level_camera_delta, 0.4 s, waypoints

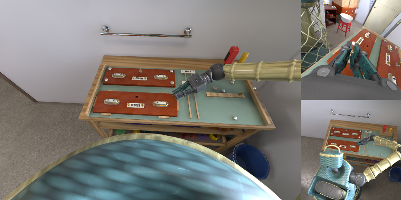R 144 563 428, -86 41 -30, -35 -4 94, 8. Base. Camera 700, 0 82 57, 100 0 0

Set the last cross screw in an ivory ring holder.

R440520507487505514492 B500500500
